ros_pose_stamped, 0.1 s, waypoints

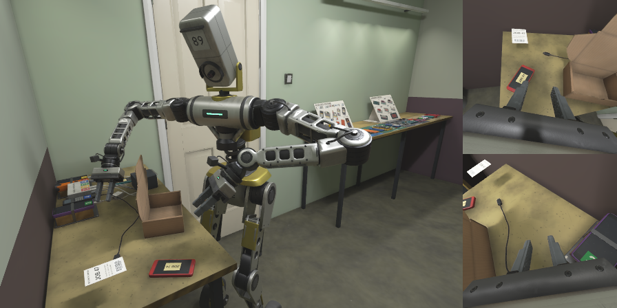R 422 -326 94, 58 35 -73, 51 -86 0, 32. L 383 119 154, 54 -54 -64, -71 -71 0, 46. Base. Camera 892 573 523, -80 -52 -29, -53 85 -3
right_pose: {position: {x: 0.4225, y: -0.3255, z: 0.0937}, orientation: {x: -0.899, y: -0.244, z: -0.352, w: 0.097}}
right_gripper: {position: 0.0322}
left_pose: {position: {x: 0.3828, y: 0.1193, z: 0.1544}, orientation: {x: 0.837, y: -0.346, z: 0.390, w: 0.163}}
left_gripper: {position: 0.0463}
base: {forward: 0.0000, left: 0.0000, turn_left: 0.000}

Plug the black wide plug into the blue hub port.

right_pose: {position: {x: 0.4634, y: -0.2406, z: 0.0837}, orientation: {x: -0.862, y: -0.337, z: -0.350, w: 0.140}}
left_pose: {position: {x: 0.3828, y: 0.1196, z: 0.1544}, orientation: {x: 0.837, y: -0.347, z: 0.390, w: 0.163}}
base: {forward: 0.0003, left: -0.0002, turn_left: 0.001}
